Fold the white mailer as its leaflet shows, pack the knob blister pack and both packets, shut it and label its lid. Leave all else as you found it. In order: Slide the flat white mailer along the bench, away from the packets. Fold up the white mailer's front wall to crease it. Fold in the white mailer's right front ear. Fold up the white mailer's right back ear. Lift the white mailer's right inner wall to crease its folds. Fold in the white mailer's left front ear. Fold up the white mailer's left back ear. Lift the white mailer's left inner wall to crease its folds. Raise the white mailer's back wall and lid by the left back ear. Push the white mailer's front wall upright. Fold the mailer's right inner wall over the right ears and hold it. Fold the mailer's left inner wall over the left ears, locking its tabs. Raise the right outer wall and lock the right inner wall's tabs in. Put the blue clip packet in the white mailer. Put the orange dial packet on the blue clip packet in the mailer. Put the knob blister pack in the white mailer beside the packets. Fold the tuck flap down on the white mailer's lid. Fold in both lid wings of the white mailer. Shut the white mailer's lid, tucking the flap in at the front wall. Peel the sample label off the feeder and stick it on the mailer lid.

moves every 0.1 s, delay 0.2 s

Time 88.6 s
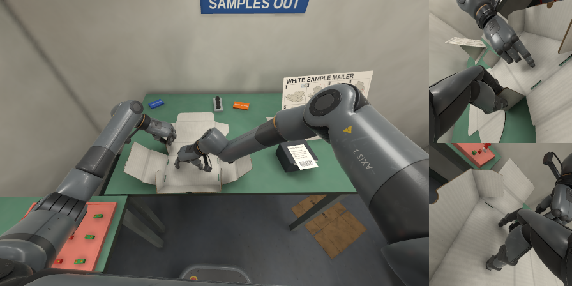C550 R473658353500599510402498517056t517497624i528596625m506544575r487540567e557554313 L447649378503598521400504497001t517465624i524448625m506448625r487448622e411603282 E503550

Ri500499501 Lt502486495r500503499
Lt502486495i499507497
hold
L500502501500500500500
L500502502
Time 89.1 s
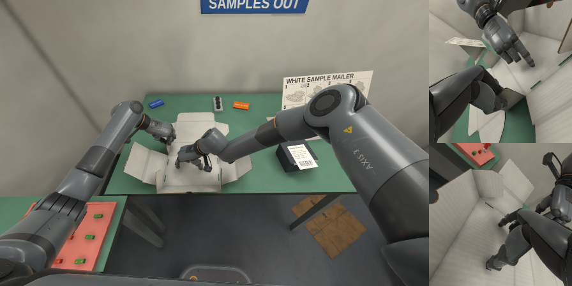C550 R473658353500599510402498517056t517497624i528595626m506544575r487540567e557554313 L447649378503598521400504497000t517465623i524450624m506449624r487449622e411603282 E503550

hold
Ri500500499
hold
L499502500501500500500
L500498493505500502500
Rt501500500 L501494484509499504500
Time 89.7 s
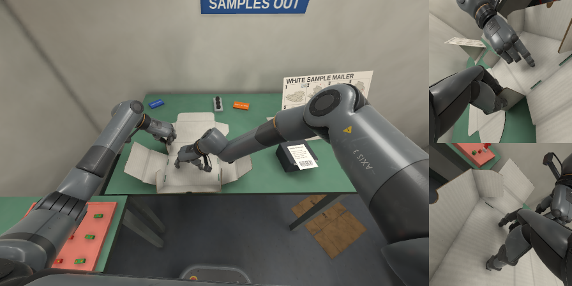C550 R473658353500599510402498518056t517497624i528596625m506544575r487540567e557554313 L448649378503598521400504497000t517465623i524450624m506449624r487449622e412603282 E503550

L502493477510499503500
L501495475510500501500
L500499474509500500500
Rt501501500 L500503473508500500500
L500507473509500500500
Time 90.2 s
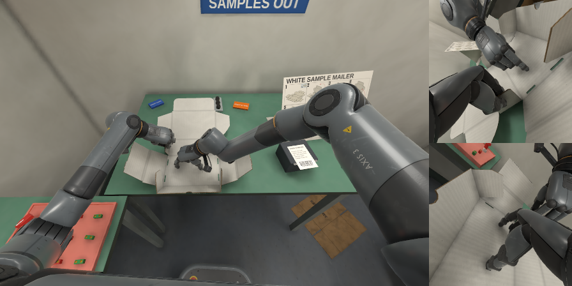C550 R473658353500600510402498517057t517496623i528596625m506544575r487540567e557554312 L448646368499592539400500497000t515464623i524450624m506449624r487450622e406609265 E503550

R503507498 L500511474510500500500r500504498
R507490494i500499501 L500516473511499500500e504511463
R512468489 L500519474511499501500
R513451487 L500516480508500501500t505487496r500503499
R513450483500501500500t499500500 L500509489
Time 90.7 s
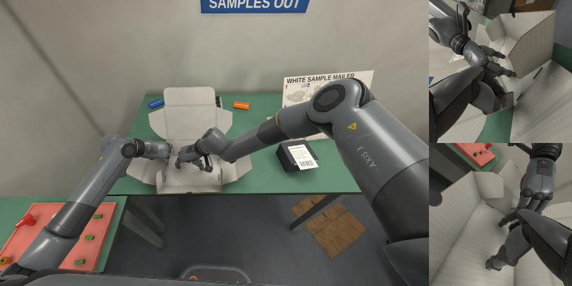C550 R476652350501599510402500518056t518497623i528595625m506544575r487540567e560546312 L449650356498582557400500497000t515464623i524450625m506449624r487450621e405613243 E503550

R512458477500501503500
R510468471499502506500
R508479463499502509500
R507487455499503511500 Lt505486496
R506494448500504514500
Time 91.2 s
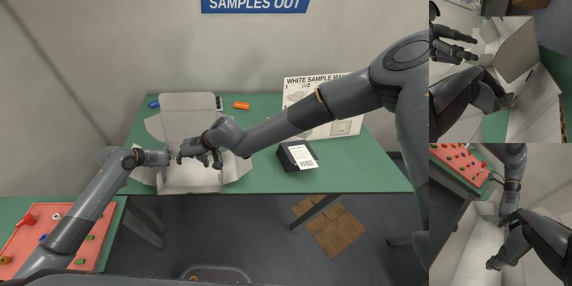C550 R481631337494599510402492520056t517497623i528595625m506544575r487540567e577533308 L449651354498580560400500497000t515464623i524450625m506449624r487450621e405614240 E503550

R504498444500504516500
R504500443500505516500
R504501446500505516500e538563461
R502501465500503511500e522540472
R500502486e506516489
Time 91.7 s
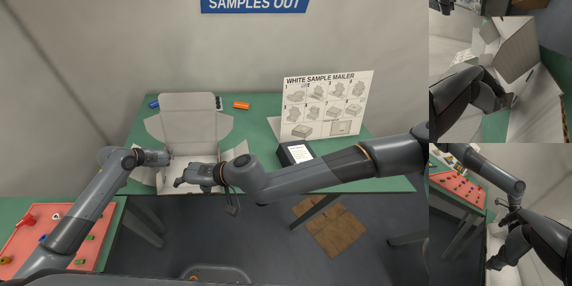C550 R482629309468594512410466528056t517497623i528595625m506544575r487540567e604563293 L449651354498580560400500497000t516464623i524449625m506449624r487450621e405614240 E503550

Re501504498
hold
hold
R501501499
Lt506486495i499508497
